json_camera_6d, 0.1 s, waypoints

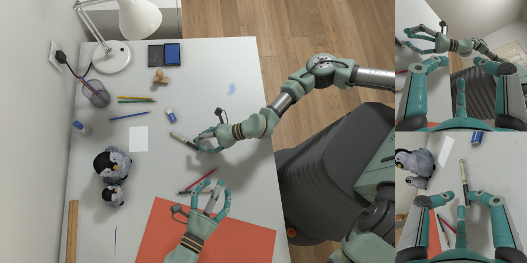R 10 39 947, -82 23 52, 57 21 80, 29, tips 0 -23 146, 19 11 146, -19 11 146. L 59 162 727, 44 -80 41, 8 -42 -90, 54, tips 0 35 146, 30 -17 147, -30 -18 147. Camera 962, 2 -31 -95
{"right": {"position": [0.010, 0.039, 0.947], "rotation": [-0.073, -0.950, 0.304, 0.569, 0.211, 0.795], "gripper": 0.029, "thumb": [0.000, -0.023, 0.146], "index": [0.019, 0.011, 0.146], "middle": [-0.019, 0.011, 0.146]}, "left": {"position": [0.059, 0.162, 0.727], "rotation": [-0.892, -0.436, 0.121, 0.084, -0.421, -0.903], "gripper": 0.054, "thumb": [0.000, 0.035, 0.146], "index": [0.030, -0.017, 0.147], "middle": [-0.030, -0.018, 0.147]}}

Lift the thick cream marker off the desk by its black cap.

{"right": {"position": [-0.009, 0.042, 0.955], "rotation": [-0.073, -0.950, 0.303, 0.566, 0.211, 0.797], "gripper": 0.029, "thumb": [0.000, -0.022, 0.145], "index": [0.018, 0.011, 0.146], "middle": [-0.018, 0.011, 0.146]}, "left": {"position": [0.059, 0.162, 0.727], "rotation": [-0.892, -0.436, 0.120, 0.084, -0.421, -0.903], "gripper": 0.054, "thumb": [0.000, 0.035, 0.146], "index": [0.031, -0.018, 0.147], "middle": [-0.031, -0.018, 0.147]}}
